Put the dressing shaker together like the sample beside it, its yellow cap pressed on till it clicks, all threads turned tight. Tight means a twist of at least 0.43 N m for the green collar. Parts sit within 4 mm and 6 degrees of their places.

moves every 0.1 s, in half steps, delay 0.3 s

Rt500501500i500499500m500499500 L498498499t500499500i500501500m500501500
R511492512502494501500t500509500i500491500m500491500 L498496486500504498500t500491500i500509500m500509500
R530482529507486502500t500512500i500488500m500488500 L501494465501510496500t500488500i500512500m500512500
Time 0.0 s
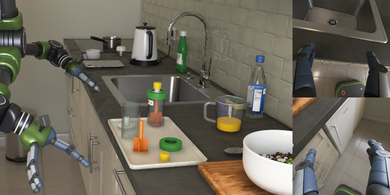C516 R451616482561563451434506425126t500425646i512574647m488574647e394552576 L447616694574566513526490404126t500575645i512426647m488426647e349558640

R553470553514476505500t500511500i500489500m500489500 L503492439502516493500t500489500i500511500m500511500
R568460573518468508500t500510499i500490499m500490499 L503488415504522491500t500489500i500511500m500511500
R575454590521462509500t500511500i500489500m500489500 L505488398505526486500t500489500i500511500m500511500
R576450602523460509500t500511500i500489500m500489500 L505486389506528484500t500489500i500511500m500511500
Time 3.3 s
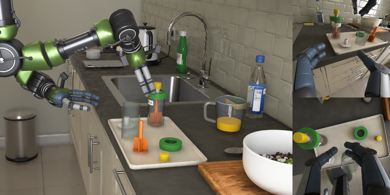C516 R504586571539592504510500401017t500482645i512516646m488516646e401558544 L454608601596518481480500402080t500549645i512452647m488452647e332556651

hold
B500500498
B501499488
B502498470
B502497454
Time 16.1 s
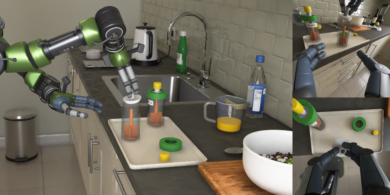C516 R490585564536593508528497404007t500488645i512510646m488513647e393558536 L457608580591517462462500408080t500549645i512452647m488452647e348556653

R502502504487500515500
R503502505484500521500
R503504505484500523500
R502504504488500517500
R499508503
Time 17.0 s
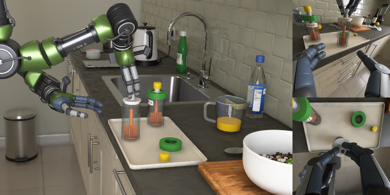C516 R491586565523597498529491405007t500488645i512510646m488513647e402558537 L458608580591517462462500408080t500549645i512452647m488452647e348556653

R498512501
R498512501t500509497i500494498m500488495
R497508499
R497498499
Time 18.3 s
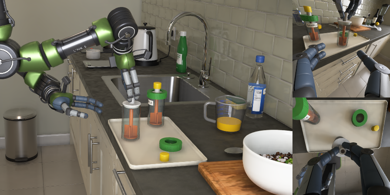C516 R491589565523597498529491405007t500487645i512510646m488513647e401558537 L457608580591517462462500408080t500549645i512452647m488452647e348556653

Rt500497500i500503500m500503500
R498498501t500496500i500504500m500504500
R497486499t500493500i500509500m500507500
R499476498t500496500i500506500m500503500
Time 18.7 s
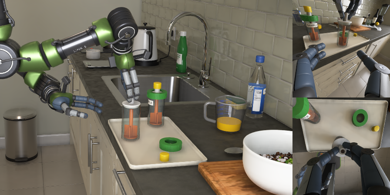C516 R490589565522597498530491405010t500486645i512512647m488515647e401558537 L457608580591517462462500408080t500549645i512452647m488452647e348556653

R515474490500506504500t500490500i500512500m500510500
R537480480502514508500t500483500i500517500m500516500
R567500464504524513500t500476500i500524500m500523500
R589522451504530518500t500481500i500520500m500519500
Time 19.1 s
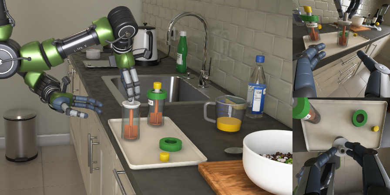C516 R490588565523597498530491405022t500480645i512518646m488520647e402558537 L457608580591517462462500408080t500549645i512452647m488452647e347556653

R605538441505534520500i500512500
R607548440505534520500
R598558444506532517500t500498500
R584568453505528515500
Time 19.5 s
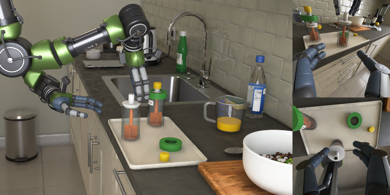C516 R499587560516599498521494402065t500458645i512540647m488540647e411556537 L457608580591517462462500408080t500549645i512452647m488452647e347556653

R564578463503522512500
R547584473502518508500
R525580483501512506500
R514570491
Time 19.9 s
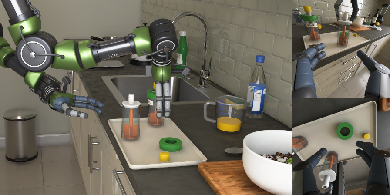C516 R515596551504600499504499400074t500454645i512545647m488545647e427551535 L458608580591517462462500408080t500549645i512452647m488452647e347556653

R505548496
hold
hold
hold
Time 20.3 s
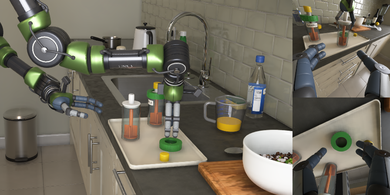C516 R521609548499600500496500400074t500454645i512545647m488545647e435548534 L457608580591517462462500408080t500549645i512452647m488452647e347556653

hold
R497512504
R498528505501500497500
R498536505
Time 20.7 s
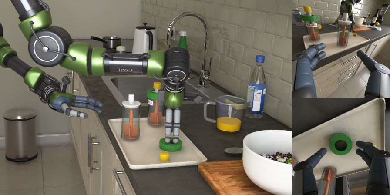C516 R522613547500600500495500400074t500454645i512545647m488545647e435547534 L457608580591517462462500408080t500549645i512452647m488452647e347556653

R497536504t500504500i500496500m500496500
R498526501t500505500i500495500
R498516501t500505500m500496500
Rt500505500i500495500m500495500
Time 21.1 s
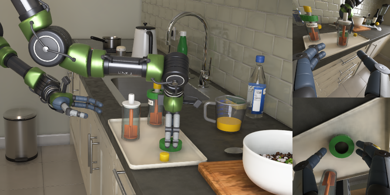C516 R522617548500600500495500400074t500454645i512545647m488545647e435547534 L457608580591517462462500408080t500549645i512452647m488452647e347556653

R498502501t500505500i500495500
Rt500505500i500495500m500495500
Rt500507499i500495499m500495499
Rt500521495i500484497m500484497
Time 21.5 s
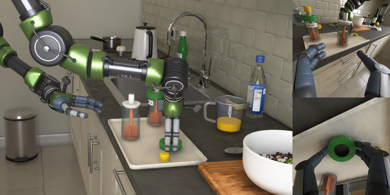C516 R522620548501600500495500400063t500459646i512539647m488540647e436547534 L457608580591517462462500408080t500549645i512452647m488452647e347556653

R497494499t500534490i500474494m500474494 L502500499t500499501
R497470499t500537488i500471493m500471493 L519500489t500494500i500503500m500503500
R497440499t500537487i500469492m500469492 L542502477t500498500i500502500m500502500
R498410501 L568504465t500493500i500505500m500505500
R498390501 L584506458t500501500i500500499m500500499
R497380499501498502500t500536488 L593506453i500499500m500499500
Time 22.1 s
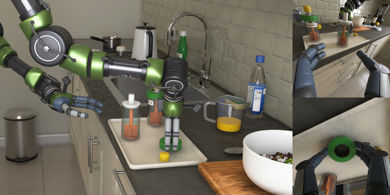C516 R522619548501600500495500400059t500463645i512538646m488539647e436547534 L458608580591517462462500408078t500548646i512453647m488453647e348556653

R496376500 L592508452
R488374503 L586508457
R478376510498498501500 L578510463t500501500
R459382522498496501500 L566508471
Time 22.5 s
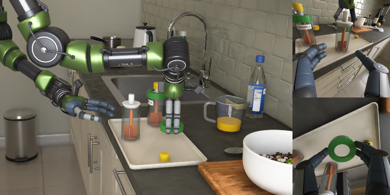C516 R522604548501600500495500400059t500463644i512538646m488539647e434548534 L470609573591517462462500408073t500545646i512455646m488455646e360558646

R440396531498494501500 L555508476t500496500i500504500m500504500
R416420542498492501500 L537506485t500495500i500505500m500505500
R399446553498490501500 L521502492t500495500
R386472559498490501500 L507500497t500495500i500505500m500505500
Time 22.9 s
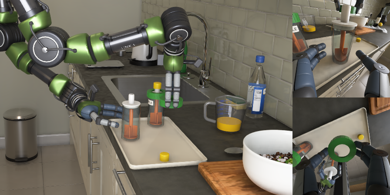C516 R520584549501600500497500400059t500463644i512538646m488539647e434548534 L484611567591517462462500408076t500547645i512454647m488454647e374558639

R384492562500488500500 L502498499t500495500i500505500m500505500
R397518554500482500500 Lt500495500i500505500m500505500
R419540543500476500500 Lt500495500i500505500m500505500
R449558527499472503500 Lt500495500i500505500m500505500
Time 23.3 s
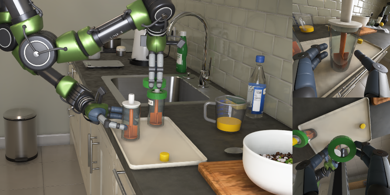C516 R505574556501600499501499400059t500463644i512538646m488539647e426552537 L489612565591517462462500408066t500541645i512459647m488459647e379557636

R474566515499472503500 Lt500495500i500505500m500505500
R489566505501472502500 Lt500494499i500505499m500505499
R496560502500476500500 Lt500480495i500515497m500515497
R496542500500482500500 Lt500467488i500525493m500525493
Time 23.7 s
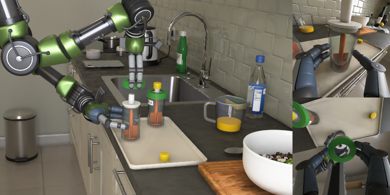C516 R491578564501600499513498401059t500463644i512538646m488539647e414555538 L489612565591517462462500408055t500536646i512464647m488464647e380557636

Lt500464486i500529492m500528492
Lt500464486i500530491m500530491
Li500531491
hold
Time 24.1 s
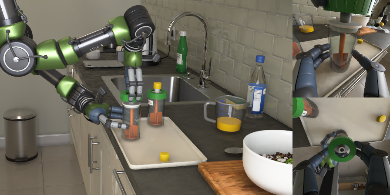C516 R490588564500600499526499404059t500463644i512538646m488539647e412556538 L489612565591517462462500408051t500534645i512465647m488465647e380557636

hold
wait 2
R499500503
R498504505501500497500
R498508505
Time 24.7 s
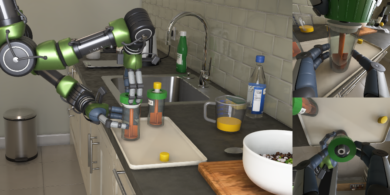C516 R490589564500600499528499404059t500463644i512538646m488539647e412556538 L489612565591517462462500408051t500533644i512465647m488465646e380557636

R498512505
R499512503
R498512501
R498514501
R498514501
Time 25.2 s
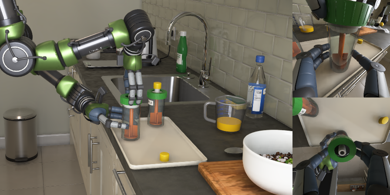C516 R490591565501600499528499404059t500463644i512538646m488539647e411556538 L489612565591517462462500408051t500533644i512465647m488465646e380557636

R498514501
R498512501
R498498501
hold
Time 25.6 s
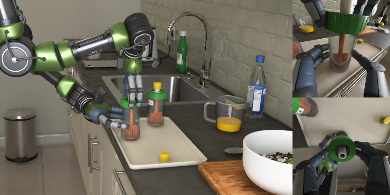C516 R491593565501600499528499404059t500463644i512538646m488539647e411556538 L489612565591517462462500408051t500533644i512465647m488465646e380557636

R498498501
hold
hold
hold
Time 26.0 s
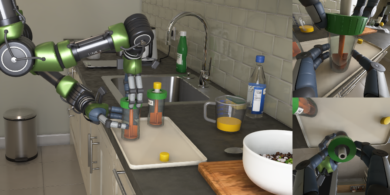C516 R491593565502600499528499404059t500463644i512538646m488539647e411556538 L489612565591517462462500408051t500533644i512465647m488465646e380557636

R498498501500538500500t500533490i500470493m500470493
R498498501500576500500t500530492i500473494m500473494
R498498501500612500500t500527494i500476495m500476495
R497496499502632499500t500525494i500477495m500477495
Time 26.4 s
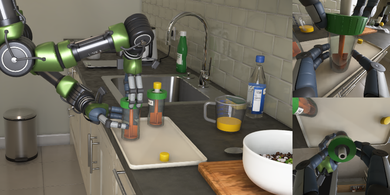C516 R491593565501600499528499404059t500463644i512538646m488539647e411556538 L489612565591517462462500408051t500533644i512465647m488465646e380557636

R497496499502644499500t500524495i500478496m500478496
R497496499502642499500t500518497i500484498m500484498
R500494500503610496500t500506499i500495499m500495499
R501494502503566496500t500499500i500501500m500501500
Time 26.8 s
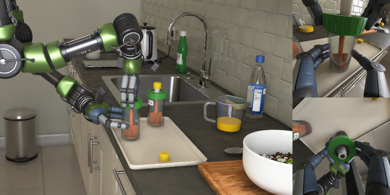C516 R491593565500600498469498405059t500462645i512538646m488539647e404557537 L489612565591517462461500408051t500533644i512465647m488465646e380557636

R499494503501500497500t500499500i500502500m500502500
R498496501499442498500t500498500i500503500m500503500
R497498499500396500500t500497500i500503500m500503500
R498498501500370500500
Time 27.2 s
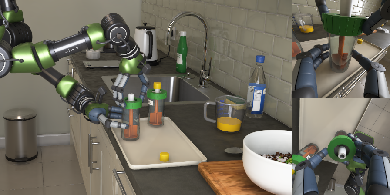C516 R491593565500600500423500436063t500460645i512539647m488540647e396558536 L489612565591517462462500408051t500533644i512465647m488465646e380557636

R498498501500358500500m500501500
R499496503502358499500t500505501i500496500m500496500
R499496503503388501500i500495500m500495500
Rt500505501i500495500m500495500
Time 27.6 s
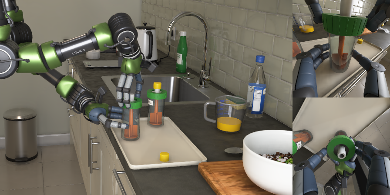C516 R491593565500600499467499406068t500457645i512542647m488543647e400558537 L489612565591517462462500408051t500533644i512465647m488465646e380557636

R498498501501498502500t500499500i500499500m500495500
R497498499500554500500t500507499i500495500 Lt500466487m500531491
R497500499500600500500t500522495i500483498m500484498
R496500502499628498500t500535489i500474494m500474494
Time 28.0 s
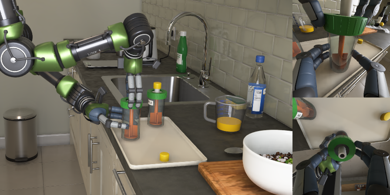C516 R491593565500600500522500403063t500460646i512540647m488540647e410556538 L489612565591517462462500408051t500533644i512465647m488465646e380557636

R498498501499642498500t500537487i500472493m500472493
R498498501501642497500t500527493i500479496m500479496
R498498501503612496500t500508499i500493499m500493499
Rt500498500i500501500m500501500
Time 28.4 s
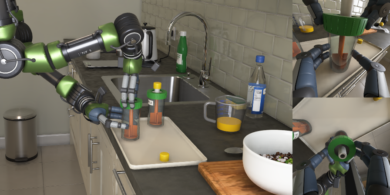C516 R491593565499600499471498404059t500462645i512539647m488538647e404557537 L489612565591517462461500408051t500533644i512465647m488465646e380557636

R498498501501504497500t500497500i500502500m500502500
R498498501499446498500t500497500i500503500m500503500
R498498501500400500500t500497500i500503500m500503500
R499498503500372500500i500502500
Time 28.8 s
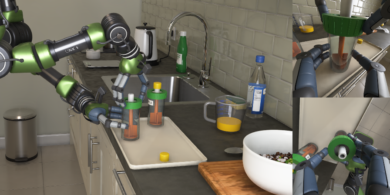C516 R491593565499600500425499434063t500460645i512540647m488540647e396558536 L489612565591517462462500408051t500533644i512465647m488465646e380557636

R499498503502358499500
R501496502502360499500t500505501i500496500m500496500
R501496502503390501500i500495500m500495500
R498496501503434501500t500505501i500495500
